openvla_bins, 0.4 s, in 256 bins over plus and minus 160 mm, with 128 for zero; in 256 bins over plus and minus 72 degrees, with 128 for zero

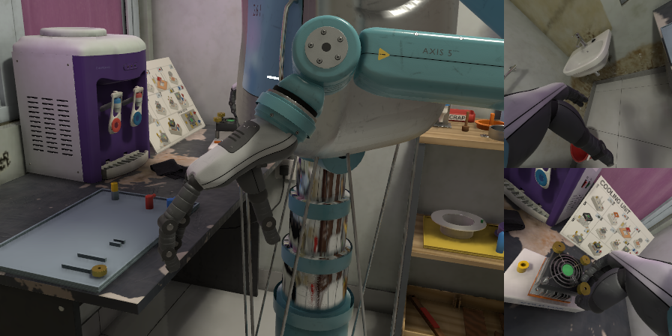R -28 -174 1590, -1 95 31, -88 -16 46, 26, tips 15 26 124, 24 67 125, 6 67 125. L -31 81 533, -2 95 31, 90 -12 41, 96, tips 15 12 123, 21 -106 124, 4 -106 125. Base. Camera 1163, 2 -95 -31

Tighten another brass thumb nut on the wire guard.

128 127 128 129 50 103 68 128 128 128 128 128 128 128 128 128 128 128 128 128 128 128 255 128 128 128 128 128 128 128 128 128 128 128 128
